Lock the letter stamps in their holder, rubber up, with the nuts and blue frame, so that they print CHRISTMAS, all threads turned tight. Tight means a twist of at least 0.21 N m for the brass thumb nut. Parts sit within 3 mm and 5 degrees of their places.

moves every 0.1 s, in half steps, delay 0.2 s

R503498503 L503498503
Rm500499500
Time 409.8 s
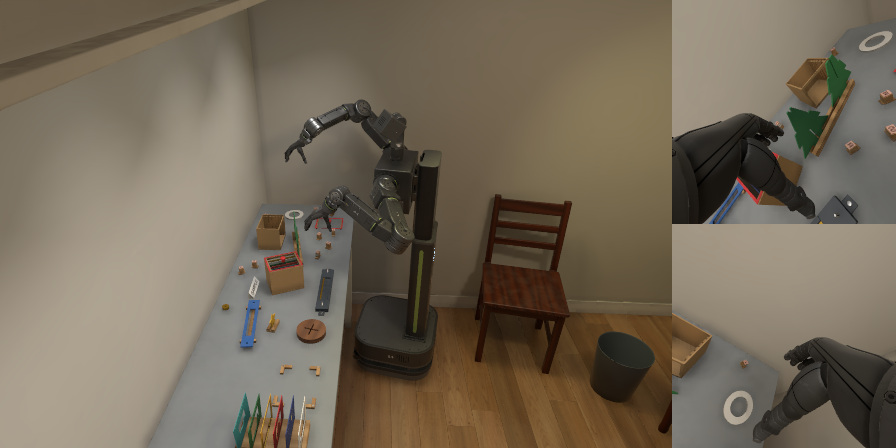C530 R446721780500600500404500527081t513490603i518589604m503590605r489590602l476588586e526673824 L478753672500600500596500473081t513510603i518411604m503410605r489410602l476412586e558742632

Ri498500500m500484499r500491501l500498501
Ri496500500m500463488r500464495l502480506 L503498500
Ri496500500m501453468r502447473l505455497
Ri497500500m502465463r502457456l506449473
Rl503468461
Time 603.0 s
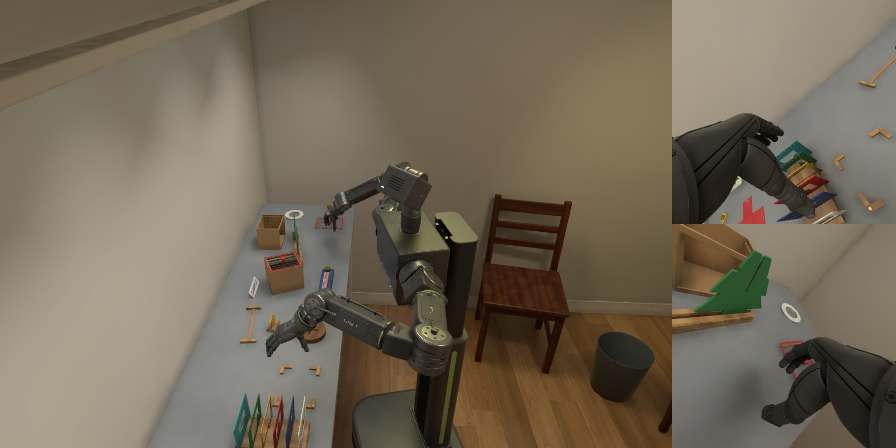C530 R488784730500600500449500586052t512507604i520572605m505572605r492534555l482533550e567705701 L464739488500600500600500497081t513510603i518411604m503410605r489410602l476412586e552702450

B501444501
B501449502
B501456502
B501465501
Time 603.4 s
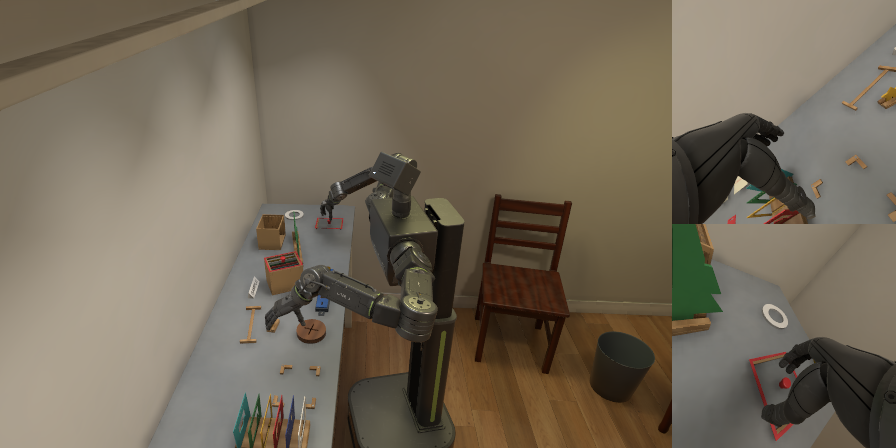C530 R483784756500600499448500586052t512507604i520572605m505572605r492534555l482533550e562705726 L459739513500600500600500497081t513510603i518411604m503410605r489410602l476412586e548702475

B500475500
B500484500
hold
hold
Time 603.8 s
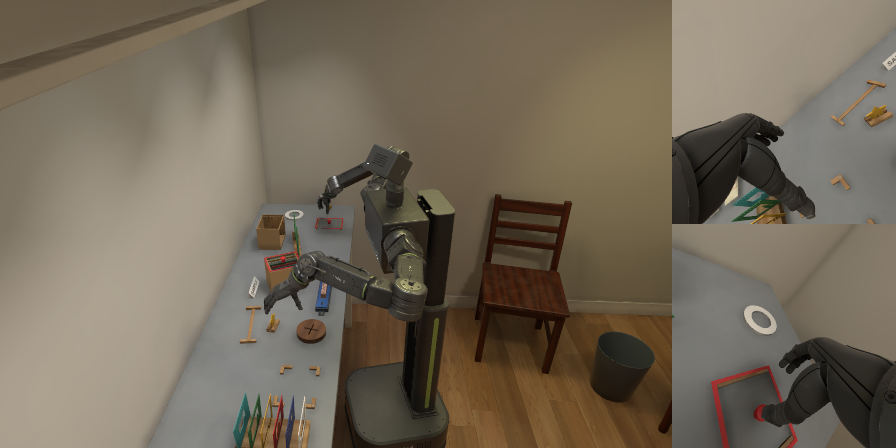C530 R479784770500600499448500585052t512507604i520572605m505572605r492534555l482533550e559705742 L457739528500600499600500498081t513510603i518411604m503410605r489410602l476412586e546702491

R503496497 B500500500
R503486506
R506480522
R514482555500496500500
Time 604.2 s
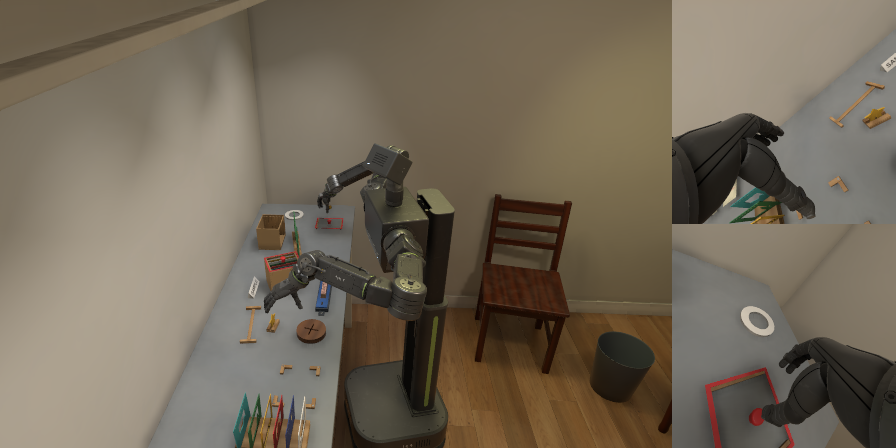C530 R479783772499600500448500585052t512507604i520572605m505572605r492534555l482533550e559705744 L456739529500600500600500498081t513510603i518411604m503410605r489410602l476412586e546702492

R523488586500492500500
R529494614500490500500
R533498628500488500500e480500506
R534510635503486500500
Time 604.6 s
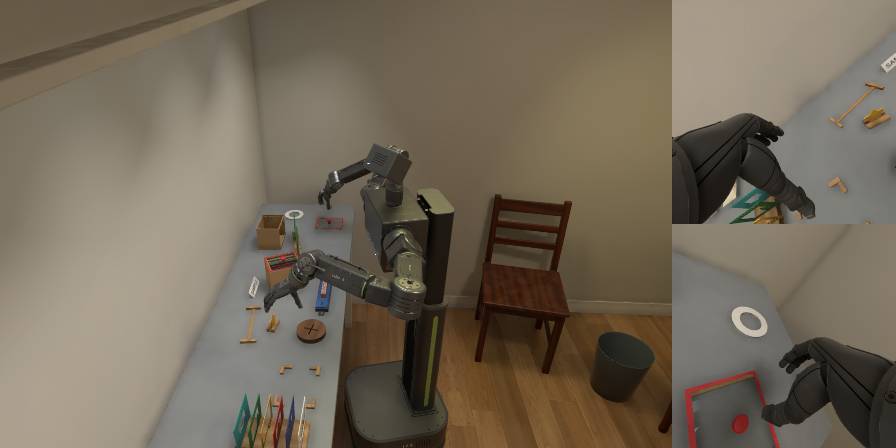C530 R480781780500600499446501584052t512507604i520572605m505572605r492534555l482533550e559704743 L456739530500600500600500498081t513510603i518411604m503410605r489410602l476412586e545702492

R533524631504486501500
R529546611504486501500
R522564584504488501500
R514566552
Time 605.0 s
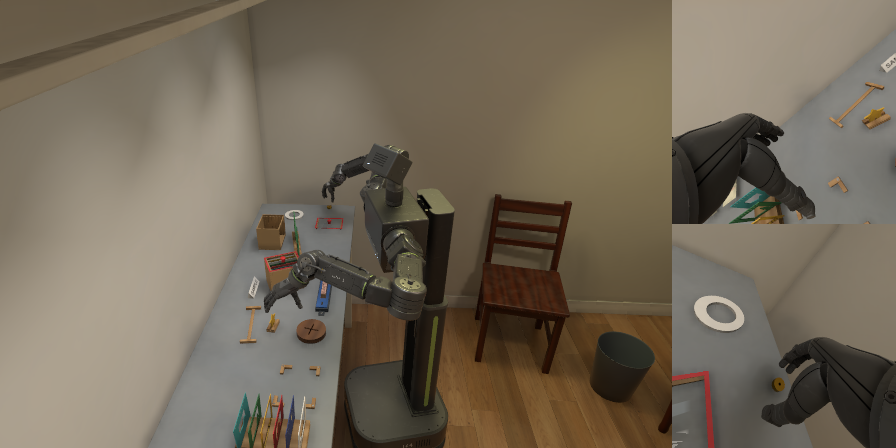C530 R485783801500600499440501580052t512507604i520572605m505572605r492534555l482533550e554705745 L456739530500600500600500498081t513510603i518411604m503410605r489410602l476412586e545702492

R506558525503496500500
R503536508
hold
hold
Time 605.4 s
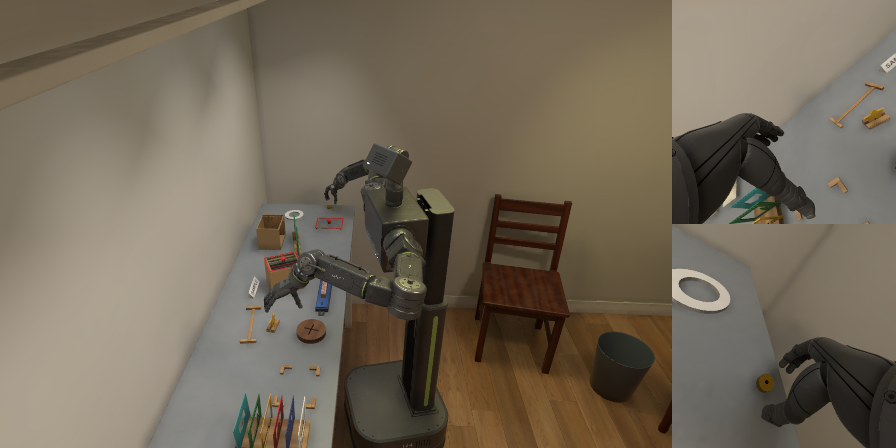C530 R488793812500600500436500577052t512507604i520572605m505572605r492534555l482533550e548714747 L456739530500600500600500498081t513510603i518411604m503410605r489410602l476412586e545702492

hold
hold
R496502499500498500500
R492502500
R493502499
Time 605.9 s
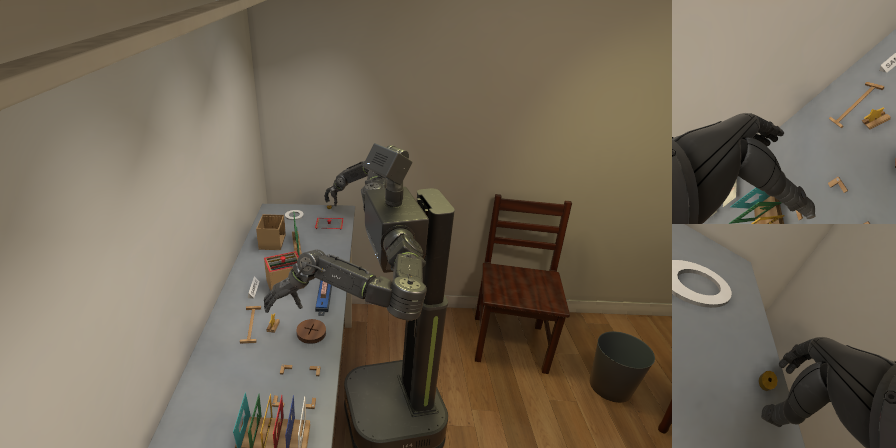C530 R488796812500600500436500577052t512507604i520572605m505572605r492534555l482533550e547715747 L456739530500600500600500498081t513510603i518411604m503410605r489410602l476412586e545702492

hold
hold
R501498499
hold
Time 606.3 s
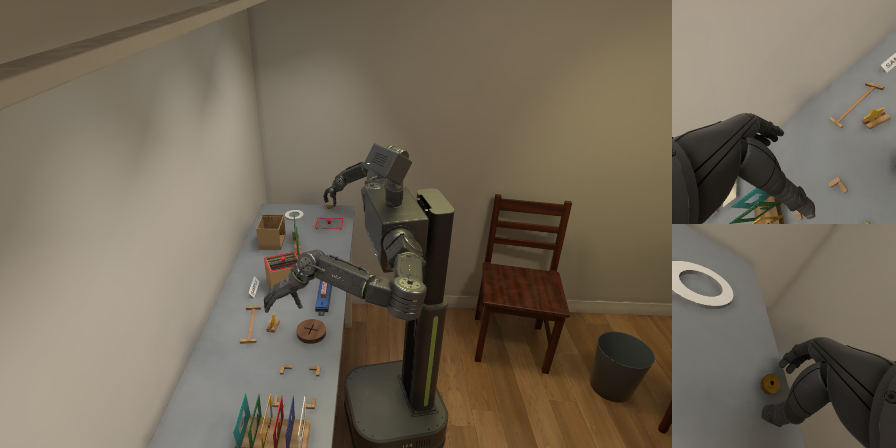C530 R486796812500600500435500576052t512507604i520572605m505572605r492534555l482533550e546715747 L456739530500600500600500498081t513510603i518411604m503410605r489410602l476412586e545702492

hold
R496510502t500506500i500495500m500495500
R492522500t500512500i500489500m500489500
R492532500t500512500i500488500m500488500
R494534500t500511500i500488500m500488500
R500526500t501502500i500498500m500499500
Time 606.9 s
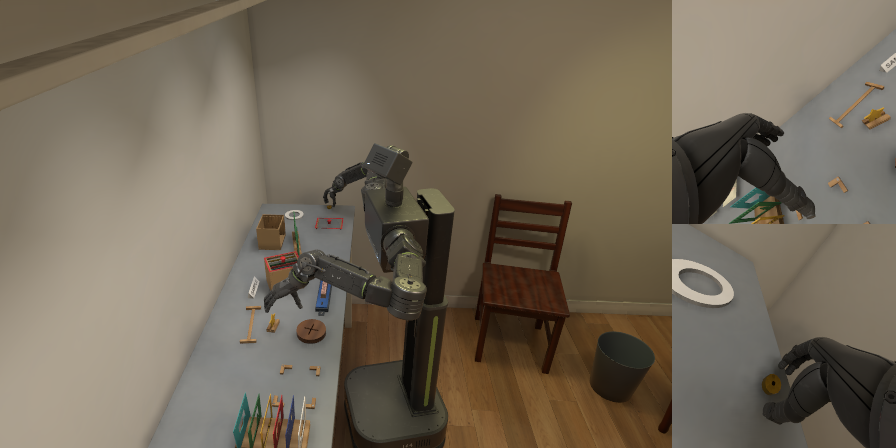C530 R486798812500600500435500576042t512512604i520567605m505567605r492534555l482533550e544716748 L456739530500600500600500498081t513510603i518411604m503410605r489410602l476412586e545702492

R501516499t501512497i499493498m500494498r500500499l500500498
Rt501509498i499496499m500496499r500500497
Rt500505499m500497500
Rt500504499m500496499l500501498
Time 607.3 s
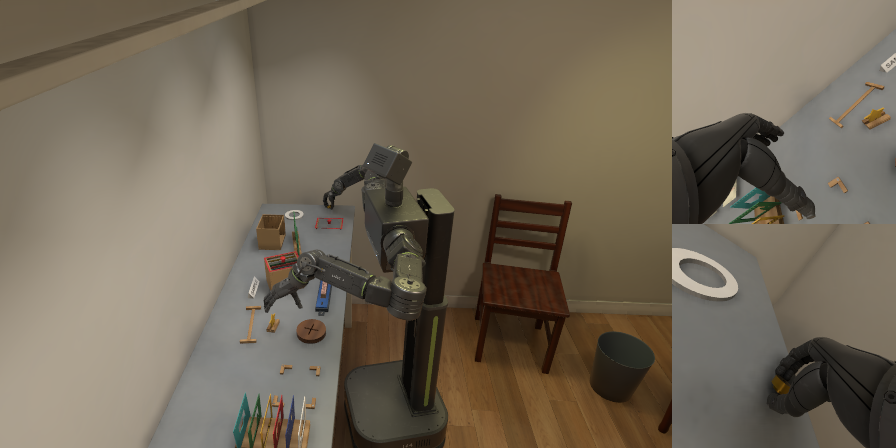C530 R485803813500600500435500576023t513522604i520557605m505558605r492534555l482533550e541719748 L456739530500600500600500498081t513510603i518411604m503410605r489410602l476412586e545702492

Rt500507498i500496499m500494498
Rt500508498i500495499r500501498
Rt501509498m499494499l501500498
R501488499500498500500t501510498i500495499m499493499
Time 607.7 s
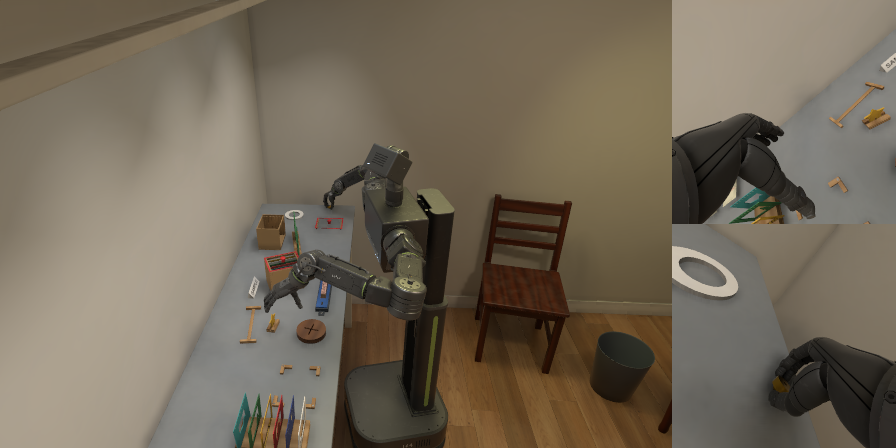C530 R485803813500600500435500576019t513524604i519555605m506557605r492534552l482533547e541719748 L456739530500600500600500498081t513510603i518411604m503410605r489410602l476412586e545702492

R503468497t501512497i499495499m499492498r500501498l500501498
R501438499500492500500t501513496i499493498m500491497
R503406500500482500500r499500498l500501498
R503380500499472501500t500509498i499495499m500493498r499501498
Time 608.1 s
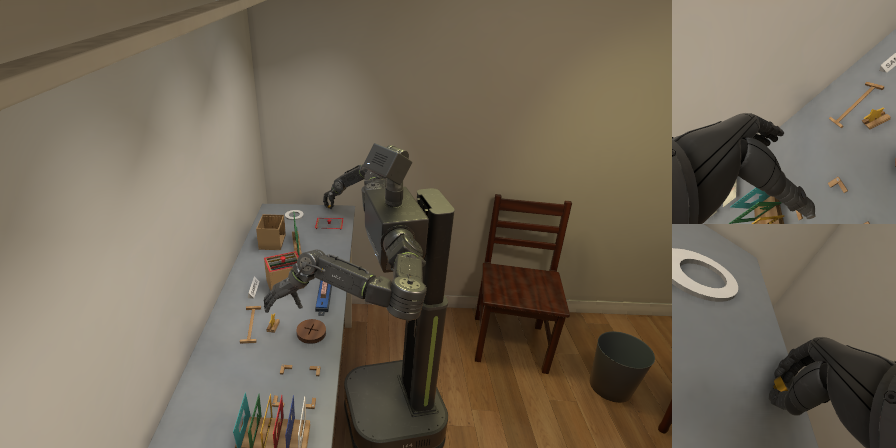C530 R485801812500600500435500576015t513526603i520553605m505555605r492535550l482534545e542718748 L456739530500600500600500498081t513510603i518411604m503410605r489410602l476412586e545702492

R504364498499464501500t500508498m500493497
R504358496500460503500
R503358491500458503500t500507498i500497499m500494498r500500499
R498362479500456503500t500505498i500498499m500496498
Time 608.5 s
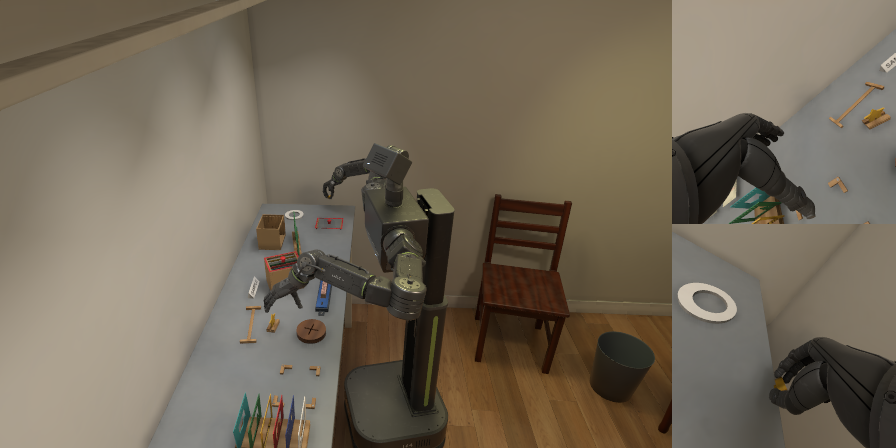C530 R485784813500600500425500567015t513526604i519552605m505555605r491536548l482535543e550715747 L456739530500600500600500498081t513510603i518411604m503410605r489410602l476412586e545702492

R492368459500456500500t500503500i500499500
R487386432500454500500t500502500m501497499r500500501l500500501
R481410404500454500500i500499500r500499502
R478438382499456501500l500499501
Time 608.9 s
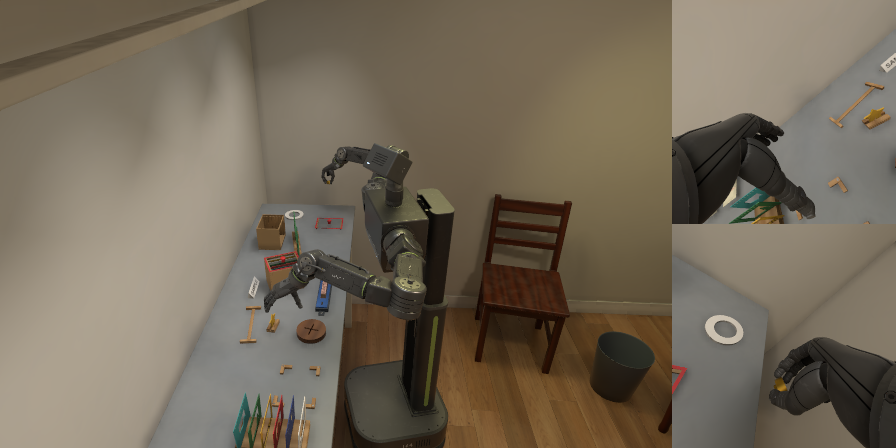C530 R484761810500600500411500547016t513525604i520553605m505555605r491536547l482535543e555713746 L456739530500600500600500498081t513510603i518411604m503410605r489410602l476412586e545702492

R473464369499456501500t500502499i500501500m500498499r500499502l501499502
R471484362497456500500t500501500
R471496359497456500500t500500499m500499499r500500502l501499502
R471500359497456500500t500501500r500500502
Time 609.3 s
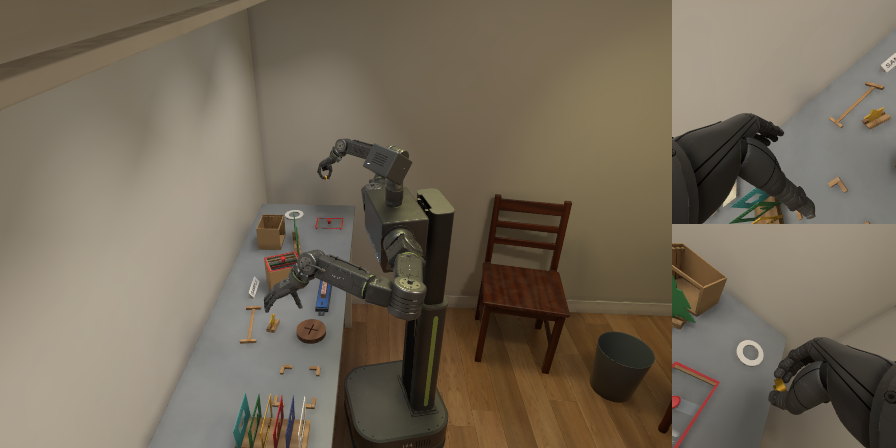C530 R481749793499600501403499523017t513525604i520553605m506555605r491535549l482534545e562710743 L456739530500600500600500498081t513510603i518411604m503410605r489410602l476412586e545702492

R470500358497454500500i500499500l500500502
R470500358497454500500t501506499i500498499m500497499l500500501
R470500358496454502500t501507498i500497499r500500499l500501499
R470500358496456502500m499496499r500500498
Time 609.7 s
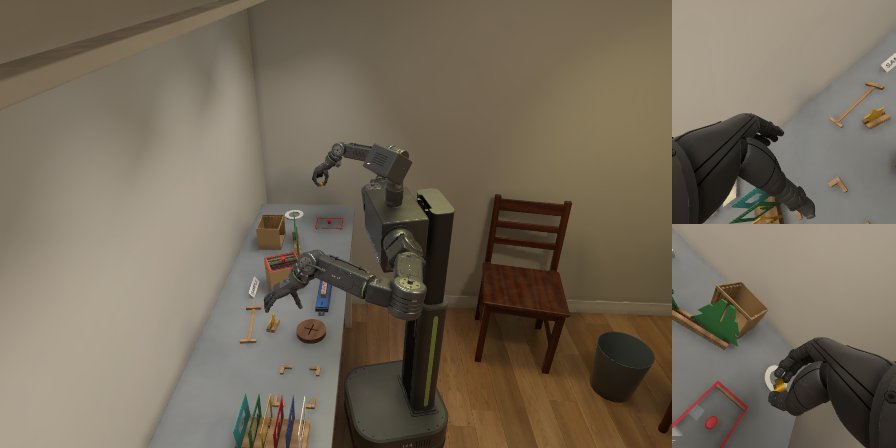C530 R476749770500600501400500498018t512524604i520553605m506555605r491535552l482533547e566709742 L456739530500600500600500498081t513510603i518411604m503410605r489410602l476412586e545702492

R471500356497456500500t500504499l500500498
R471500356497456500500r500500498l500500499
R473502358497456500500t500504499i499498500m500495498l500500499
R471502359497456500500r500501499e452510518
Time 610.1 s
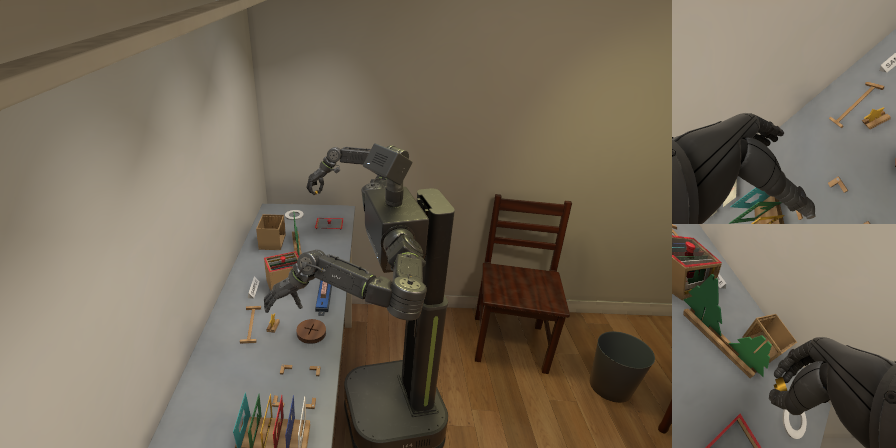C530 R471748747499600500404499473016t513526604i520552605m505555605r491535550l482534546e565710742 L456739530500600500600500498081t513510603i518411604m503410605r489410602l476412586e545702492

R471502359496456499500
R470500358496456499500t500503500i500499500m500496499
R470500358497456500500i500500499m500497499r500500501
R471500359497454500500t500502500i500501500l501500501
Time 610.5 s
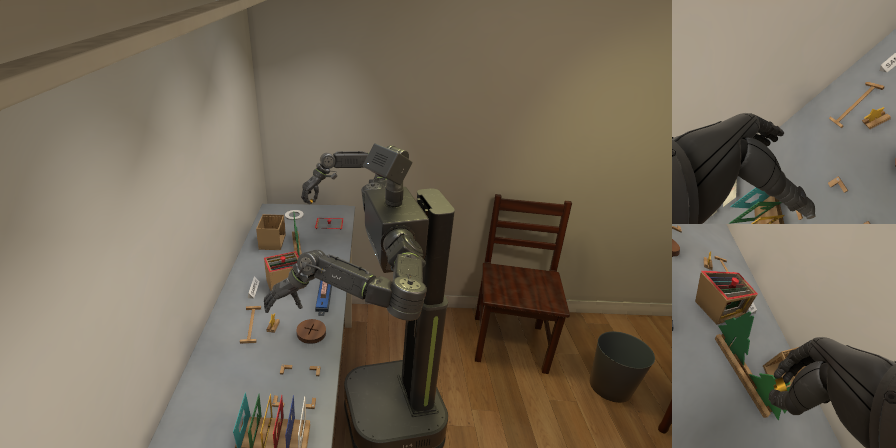C530 R467749727500600500412500452016t513525604i520552605m505555605r492535549l482534545e558710744 L456739530500600500600500498081t513510603i518411604m503410605r489410602l476412586e545702492

R473500358497456500500t500501499m500498499r500499502
R473500358497456500500l501500502
R473500358497456500500m500499499r500499502
R471500359497456500500t500503500i500499500
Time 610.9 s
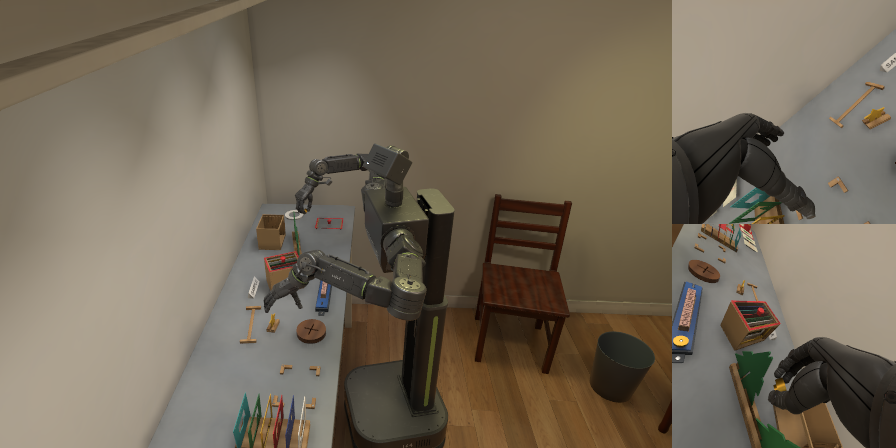C530 R461749701501600499429500429017t513524604i520553605m505555605r492535550l482534545e544711748 L456739530500600500600500498081t513510603i518411604m503410605r489410602l476412586e545702492

R471500359497456500500t500505499i500498499m500497499
R473498358497456500500t500507499i500497499m500496499r500501499l500500499
R473498358497456500500t500506499r500500498l500500498
R473498358497456500500t500504499i500499500r500500498e349520438
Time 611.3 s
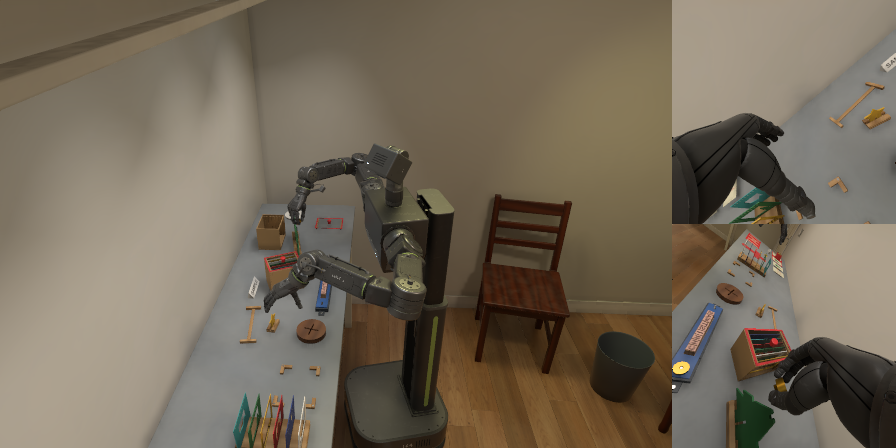C530 R456749677501600499449500414017t513525604i520552605m505555605r492534552l482534547e521714747 L456739530500600500600500498081t513510603i518411604m503410605r489410602l476412586e545702492

R473500361497456500500t500503499r500500498e357512427
R473498361499456501500t500501499i499500500m500497498r500501500e364508414
R473498361500456500500t500501500m500497499r500500501l500500501
R473502361500456500500t500501500i500501500m500498499r500500502l500500502
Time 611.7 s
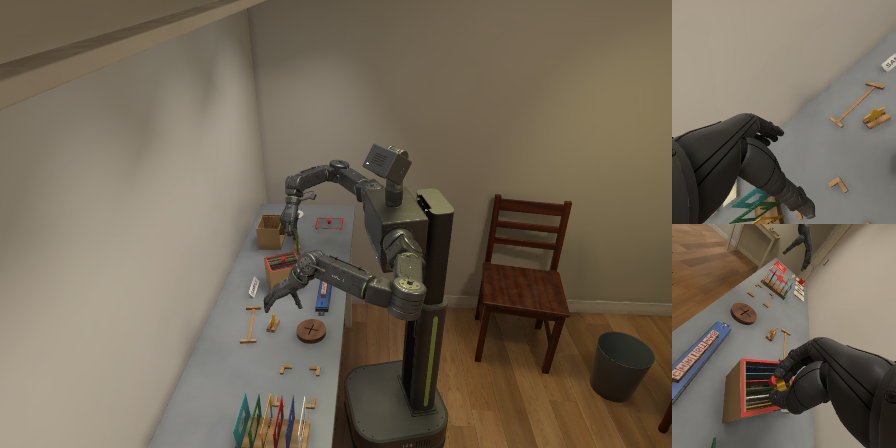C530 R451749654502600499473499404016t513525604i520552605m505555605r492534550l482534545e496718737 L456739530500600500600500498081t513510603i518411604m503410605r489410602l476412586e546702492

R473508361499458501500t501504499i500499500m500497499
R473524366499460501500t501505499
R476548377499462501500r500500499l500500499
R479576397499470501500t500503499
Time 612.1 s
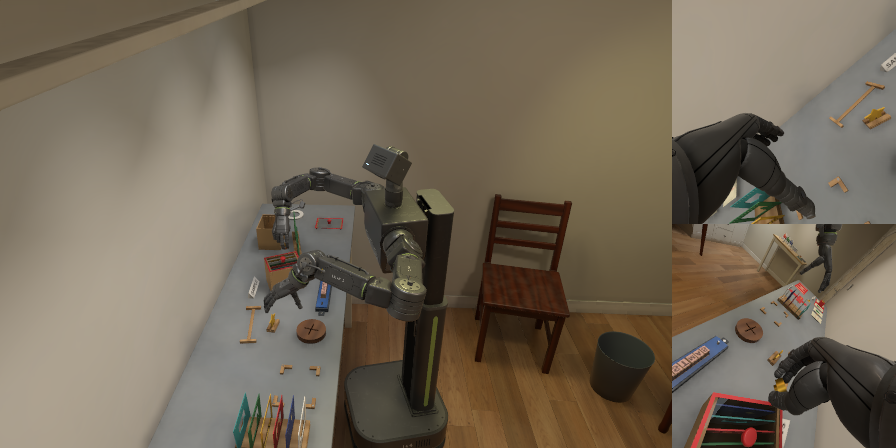C530 R447749634503600500495500400017t512524604i520553605m505555605r492535551l482534546e476719720 L456739530500600500600500498081t513510603i518411604m503410605r489410602l476412586e546702492

R486604425499480501500
R492620453t500502500l501500500e486554451
R497624477499496501500r500500501e499554475
R501612493499498501500t500503500e505550486
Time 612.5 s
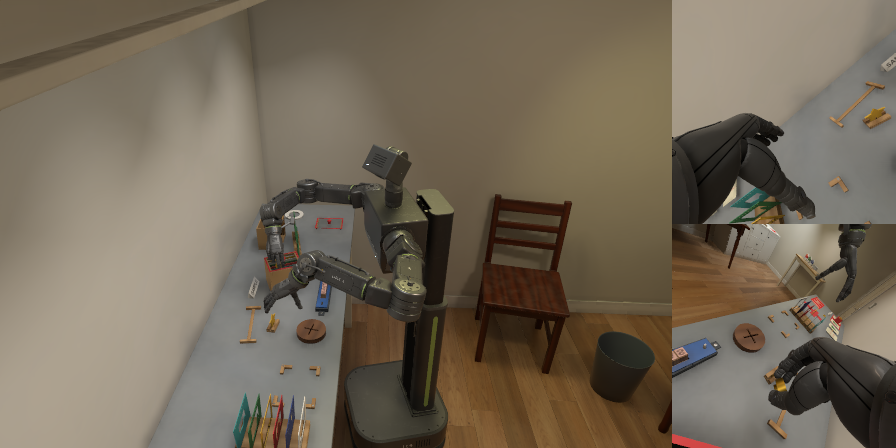C530 R443760612503600500517500401016t513525604i520552605m505555605r492535551l482534546e466725702 L456739529500600500600500498081t513510603i518411604m503410605r489410602l476412586e546702492

R501592501t500503499i501500500m500498499e507542493
R501562501t500502499i500501500l500500501e504528493
R501534501t500501499
Rm500499500r500500501
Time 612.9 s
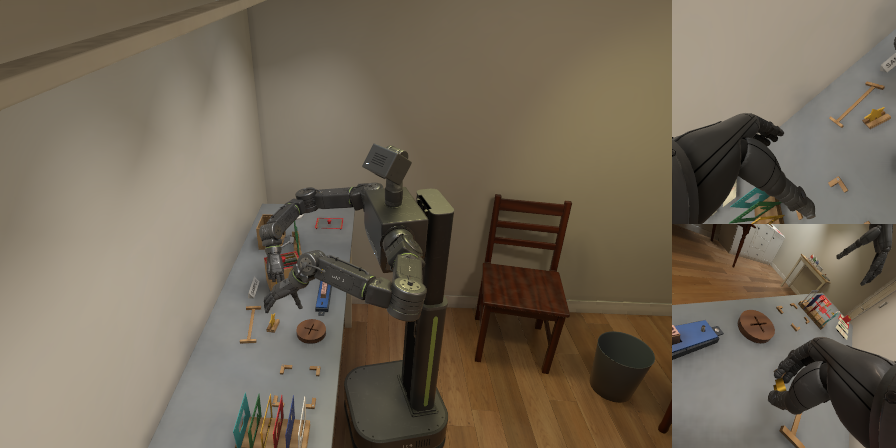C530 R442779609503600500519499402016t513524604i520552605m505555605r492535551l482534546e466734699 L456739530500600500600500498081t513510603i518411604m503410605r489410602l476412586e546702492

Rt500504500i500499500m500498500
R503500503t500505499i500498499m500497499
Rt500506499r500500498l500500499
Rt500504499i500498500
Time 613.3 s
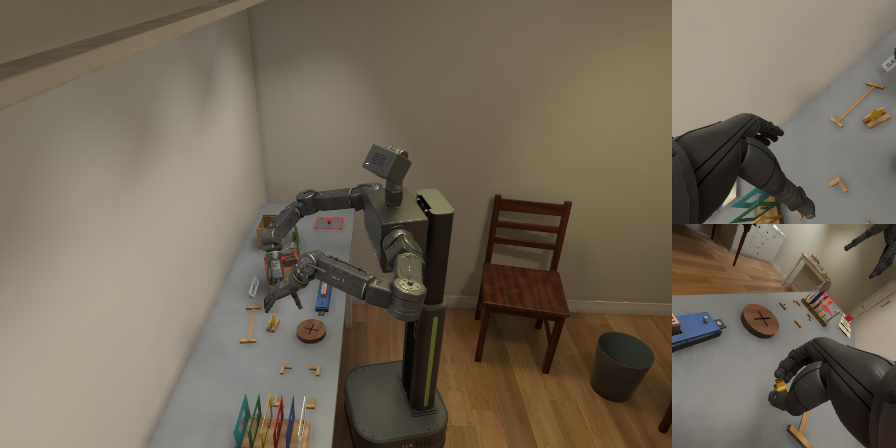C530 R442783609503600500519499402017t513524604i520553605m505555605r492535552l482534547e466736698 L456739530500600500600500498081t513510603i518411604m503410605r489410602l476412586e546702492

Rt500503499i500499500
R502498504
Rt500502500r500500501
R502498504t500501500i500501500l500500501
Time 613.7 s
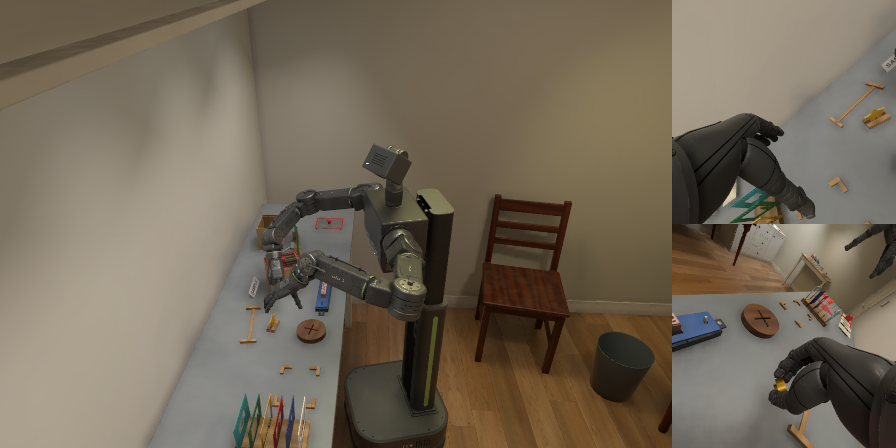C530 R442783609503600500519499402016t513525604i520552605m505555605r492535551l482534546e466736699 L456739530500600500600500498081t513510603i518411604m503410605r489410602l476412586e546702492

Rt500502500
Ri500500501m500498499
Rt500501499r500500501
Rt500501500m500498500l501499501
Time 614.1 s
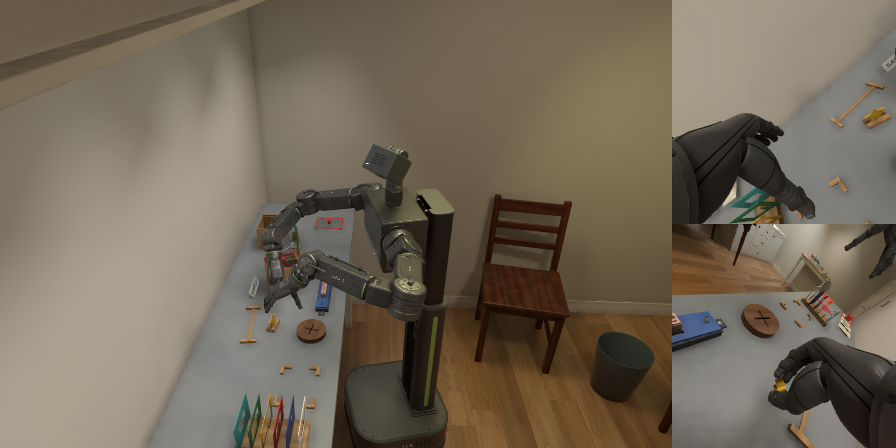C530 R442783610503600500519499402017t513524604i520553605m505555605r492534551l482534547e466736699 L456739530500600500600500498081t513510603i518411604m503410605r489410602l476412586e546702492

Rr500500502
Rt500501500m500499500l500500501 B495505495
Rl500500501 B486514486
Rt500501500 B477525477
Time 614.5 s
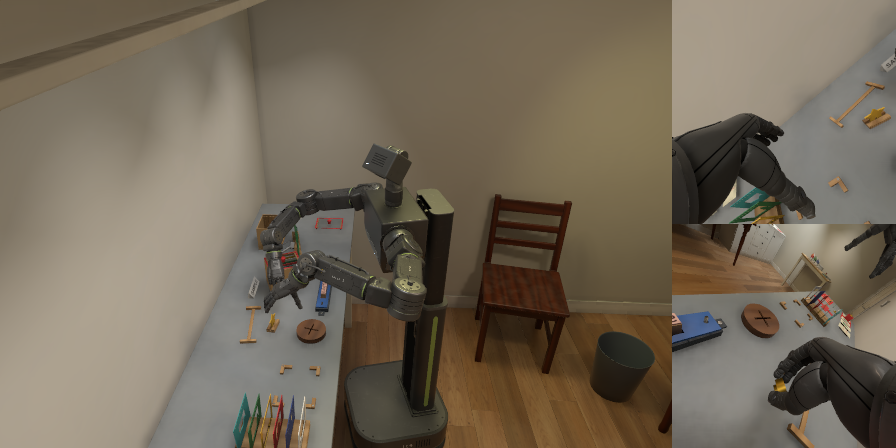C530 R442783610503600500519499402017t513524605i520552606m505554606r492534553l482533548e466736699 L456739530500600500600500498081t513510603i518411604m503410605r489410602l476412586e546702492

B469533470
Ri500501500r500499501l500500501 B463539464
B460543460
B460545458
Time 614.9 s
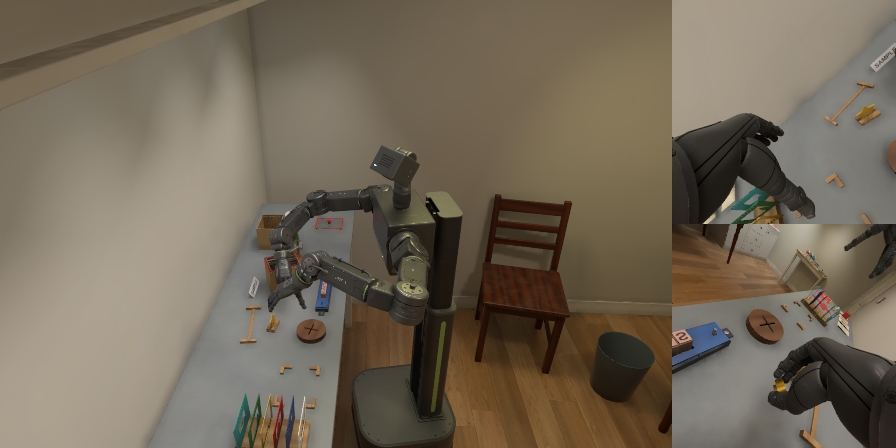C530 R452783610503600499512499401017t513524605i520552606m505555606r492534554l482533549e482735697 L461739529500600500600500491081t513510603i518411604m503410605r489410602l476412586e549702486

B461544460
B464540463
B469533469
B476525476
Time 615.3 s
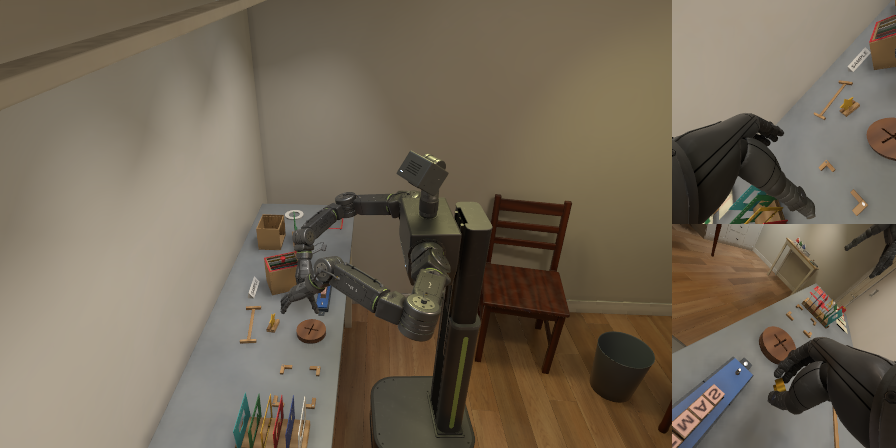C530 R472783607502600499500499400018t513524605i520553606m505555606r492534555l482533549e512736690 L471739525500600500598500479081t513510603i518411604m503410605r489410602l476412586e551702472

B485515485
hold
hold
hold
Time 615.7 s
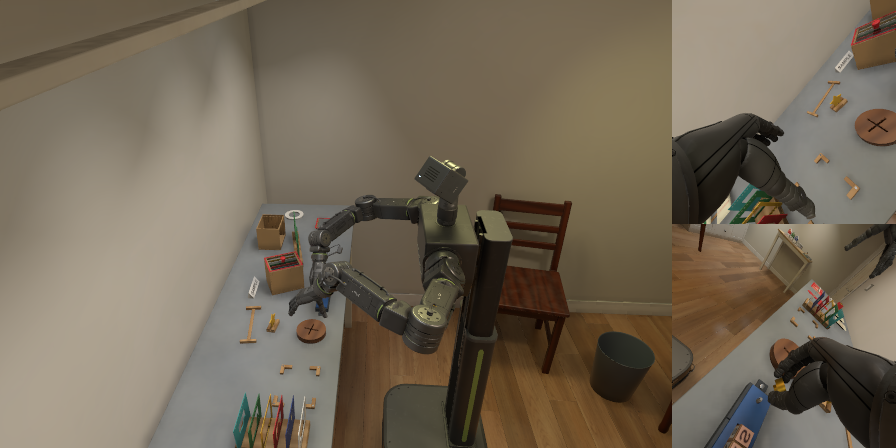C530 R483783603502600499493499400018t513524605i520553606m505555606r492534555l482533549e530736684 L476739522500600500596500472081t513510603i518411604m503410605r489410602l476412586e552702464

hold
R507496496500500500500
hold
hold
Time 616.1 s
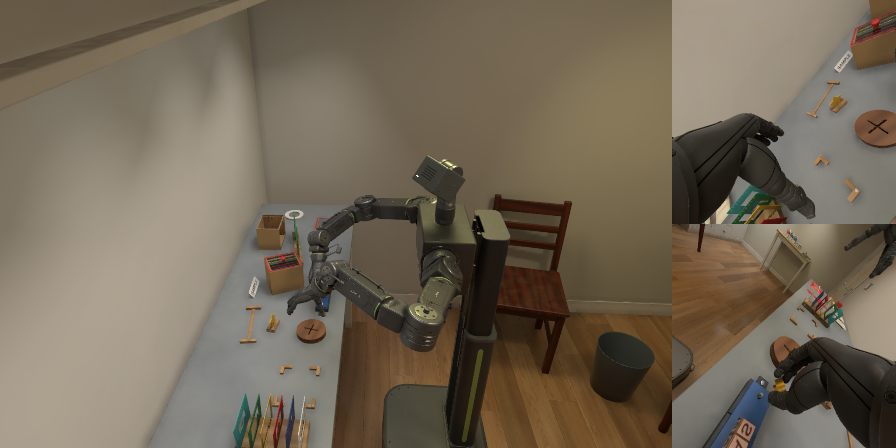C530 R482784605503600499492499400018t513524605i520553606m505555606r492534555l482533549e530736684 L475740524500600500596500472081t513510603i518411604m503410605r489410602l476412586e553702464

hold
hold
hold
hold
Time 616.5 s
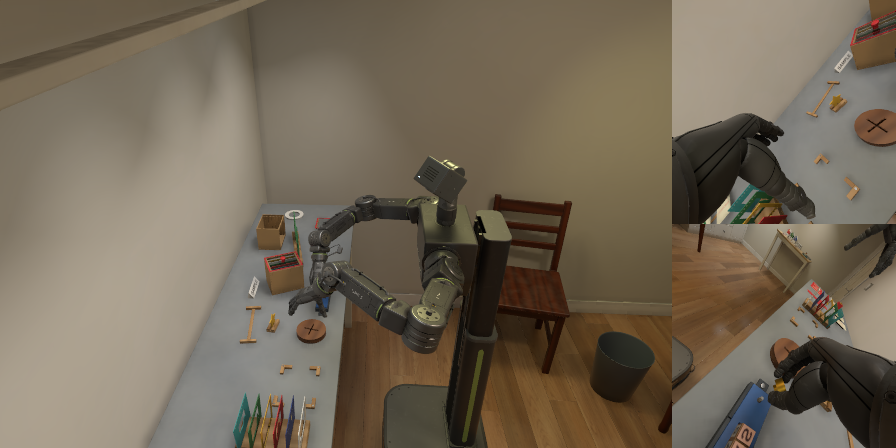C530 R483783604503600499492499400018t513524605i520553606m505555606r492534555l482533549e530736684 L476739523500600500596500472081t513510603i518411604m503410605r489410602l476412586e553702464

R503500500
R503516500
R500532500
R500542500
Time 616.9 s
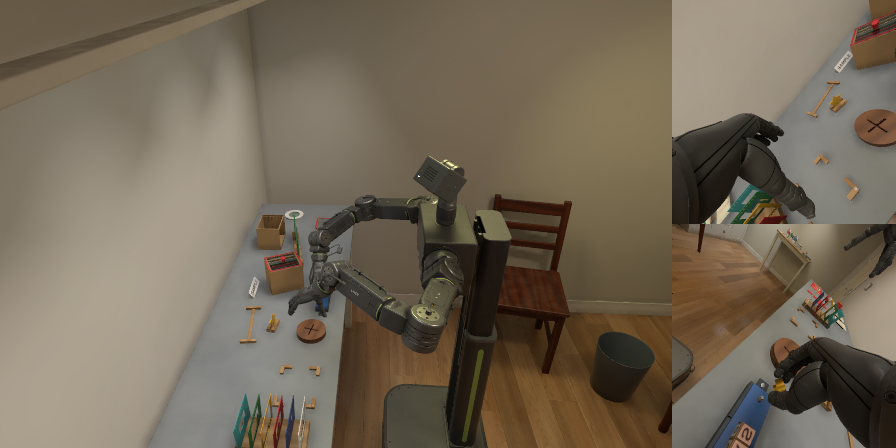C530 R483783604503600499492499400018t513524605i520553606m505555606r492534555l482533549e530736684 L476739523500600500596500472081t513510603i518411604m503410605r489410602l476412586e553702464

R500544500500502500500
R501532501
hold
hold
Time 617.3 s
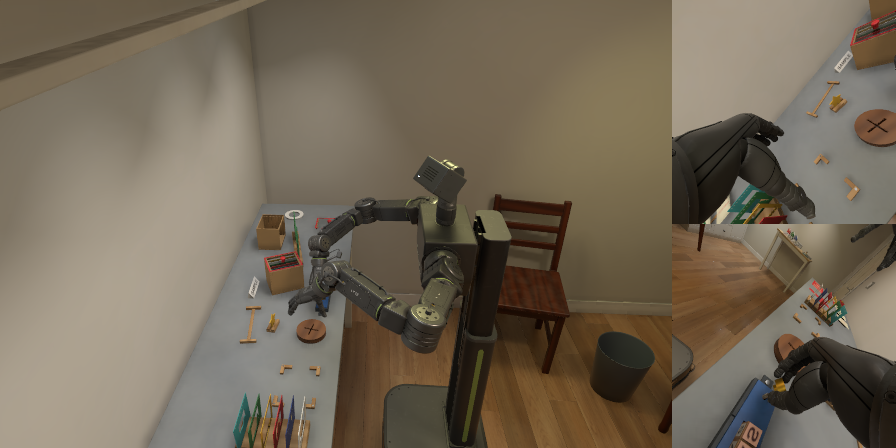C530 R483789604503600499492499400018t513524605i520553606m505555606r492534555l482533549e530739683 L476739523500600500596500472081t513510603i518411604m503410605r489410602l476412586e553702464

hold
hold
R497492500
R492486500500502503500
R477484498500506503500
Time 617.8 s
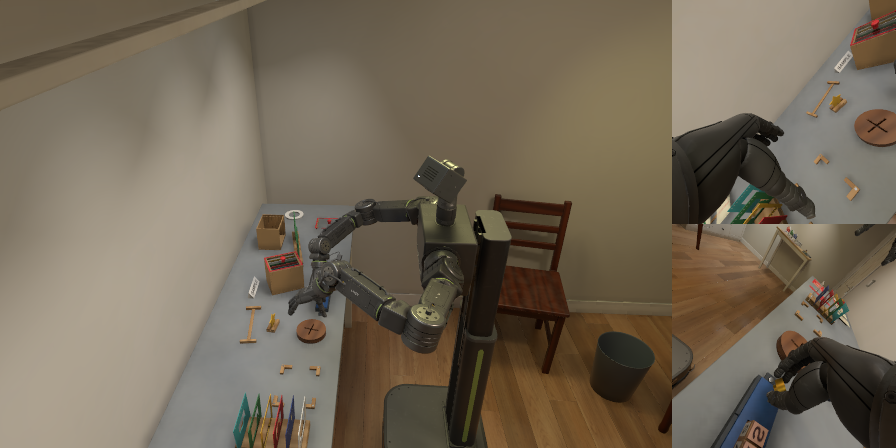C530 R483792604503600499492499400018t513524605i520553606m505555606r492534555l482533549e530740682 L476739523500600500596500472081t513510603i518411604m503410605r489410602l476412586e553702464

R463486495500508503500
R449490493501510501500
R439496491501510501500
R435502493500510503500
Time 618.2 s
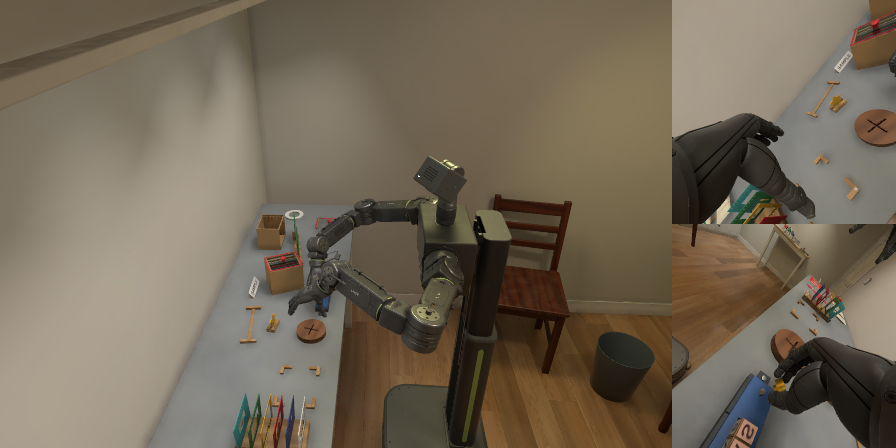C530 R479790603502600499489499401018t513524605i520553606m505555606r492534555l482533549e529739681 L476739523500600500596500472081t513510603i518411604m503410605r489410602l476412586e553702464

R435508493500512503500
R436516494502512504500e473498452
R440524493502512504500
R450532494502510504500
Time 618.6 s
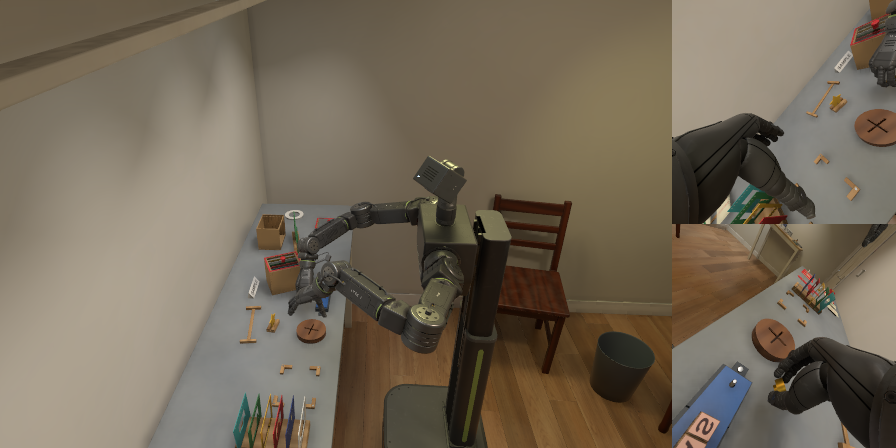C530 R470790602502600499484499401018t513524605i520553606m505555606r492534555l482533549e525739674 L476739523500600500596500472081t513510603i518411604m503410605r489410602l476412586e553702464

R463538495500510503500
R479538499500508503500
R492532500501506501500
R499520501
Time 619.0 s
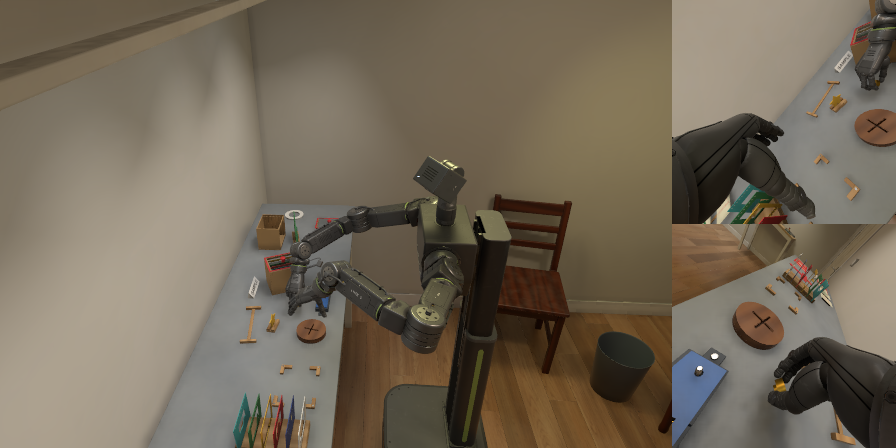C530 R460794600501600500478500402018t513524605i520553606m505555606r492534555l482533549e521740667 L476739523500600500596500472081t513510603i518411604m503410605r489410602l476412586e553702464

hold
R501502501
hold
hold
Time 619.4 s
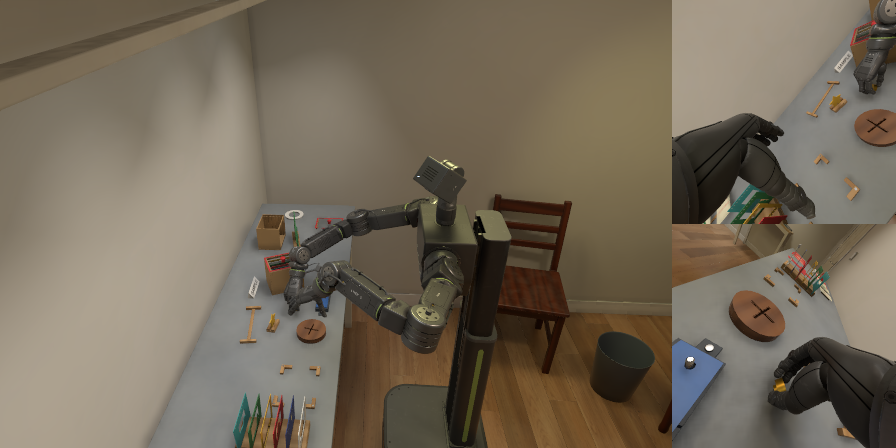C530 R458799600500600500475500403018t513524605i520553606m505555606r492534555l482533549e521742665 L476739523500600500596500472081t513510603i518411604m503410605r489410602l476412586e553702464

hold
R503504503
R503510503
R504512501
R503510500
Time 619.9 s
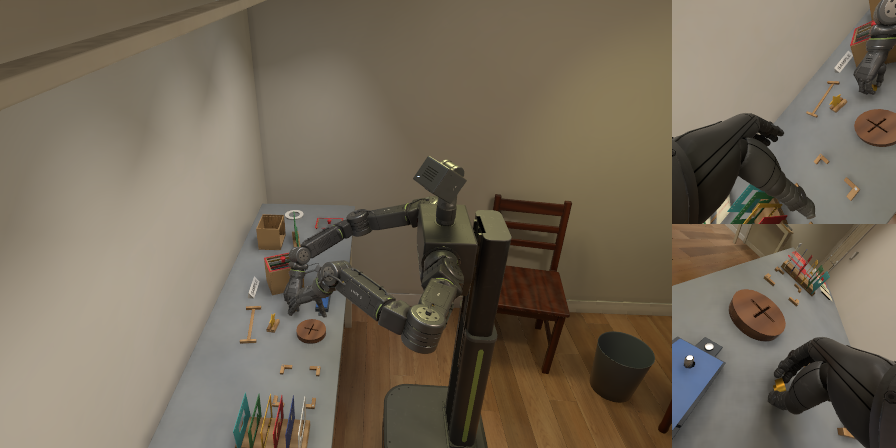C530 R458800600500600500475500403018t513524605i520553606m505555606r492534555l482533549e521742664 L476739523500600500596500472081t513510603i518411604m503410605r489410602l476412586e553702464

R503506500
hold
hold
hold
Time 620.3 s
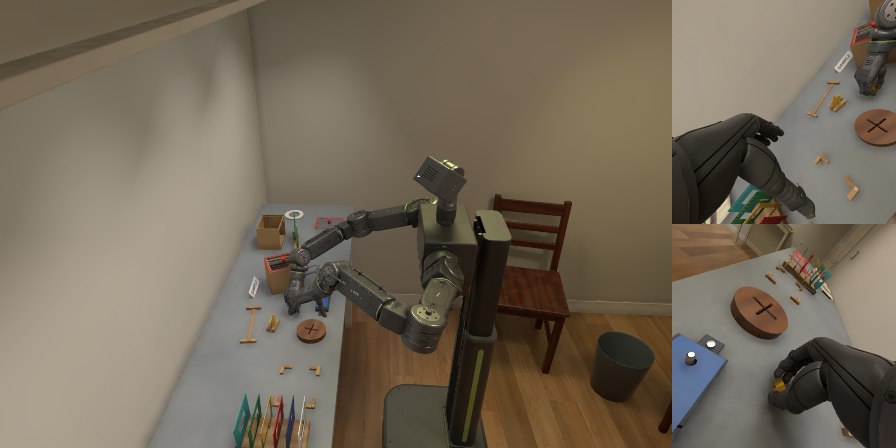C530 R458801600500600500475500403018t513524605i520553606m505554605r492534555l482533549e522743664 L476739523500600500596500472081t513510603i518411604m503410605r489410602l476412586e553702464

Rt500501500
Rt499500500
R501502501t500499500i500501500m500501500
Rt500498500i500502500m500502500
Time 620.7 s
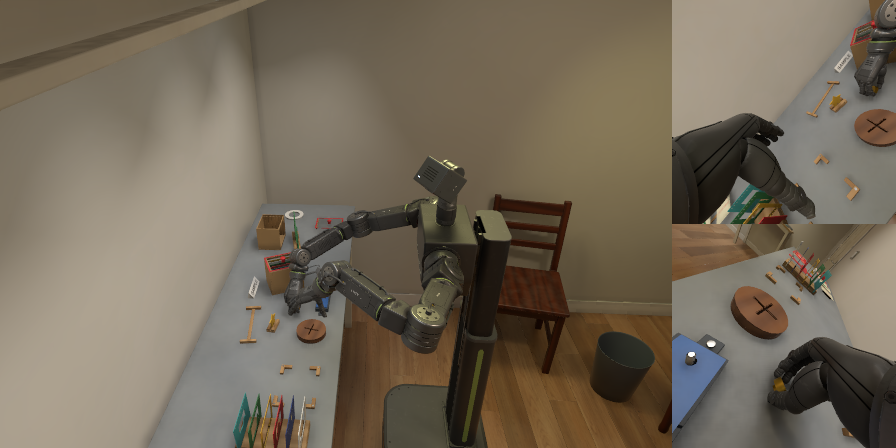C530 R458802600500600500475500403018t513523605i520553606m505554605r492534555l482533549e522743664 L476739523500600500596500472081t513510603i518411604m503410605r489410602l476412586e553702464

Rt500497500i500503500m500503500
Rt500497500i500503500m500504500
R503498503t500493500i500509500m500508500
Rt500488499i500513499m500513500r500500501
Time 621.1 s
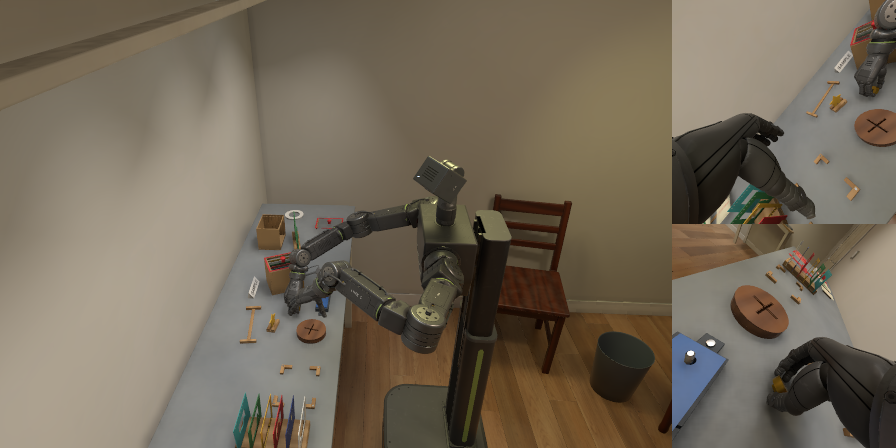C530 R458802600500600500475500403023t513521605i520556606m505557605r492534555l482533549e522744664 L476739523500600500596500472081t513510603i518411604m503410605r489410602l476412586e553702464

Rt500489499i500513499m500511500
Rl500500501
Ri500503500
hold
